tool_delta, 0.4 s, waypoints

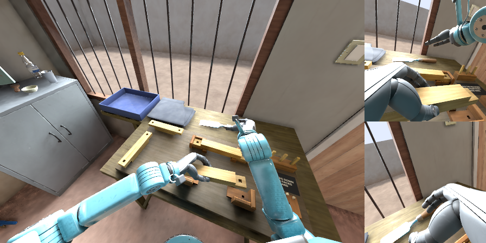R 230 390 398, -33 58 75, 91 0 41, 56, tips 15 11 124, 21 82 125, 4 82 126. L 95 458 209, 80 58 -19, -24 0 -97, 34, tips 15 -21 124, 21 -69 125, 4 -70 125. Base. Head -9 43. Camera 576, 0 68 73, 100 0 0

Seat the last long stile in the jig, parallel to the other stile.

R500500500500500500499t500499500i500500500m500501500 L504509532487495510485t504463487i499524492m500514495 B500500500
